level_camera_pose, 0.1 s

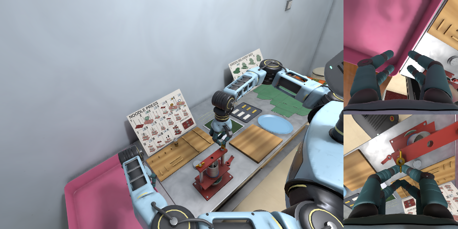R 127 598 529, -5 100 -3, -98 -6 -18, 0, tips 18 -7 130, 19 7 131, -19 5 130, -19 -5 129. L -226 657 358, 0 100 0, 50 0 87, 28, tips 18 22 131, 19 -22 131, -19 -23 131, -19 23 131. Base. Camera 832, -11 61 79, 98 17 0
R532649382495600497402494482000t500500500i500500500m500500500r500500500 L443664340500600500550500587028t500500500i500500500m500500500r500500500 B500500500

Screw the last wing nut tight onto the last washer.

R532651382495600497401494484000t500516491i501470480m500476485r500523485 L444664340500600500550500587029
